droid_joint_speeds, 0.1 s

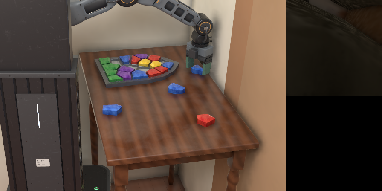R joints 79 61 61 0 57 -31, 172 -587 806, 0 -1 -100, -74 -67 0, 74. Torso joints 460. Base. Camera -1548 -253 1680, 86 -6 -50, -5 -100 3

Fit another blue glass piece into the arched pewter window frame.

[0.00, 0.01, -0.01, 0.00, 0.01, 0.00, 0.45, 0.000, 0.000, 0.000, 0.00]
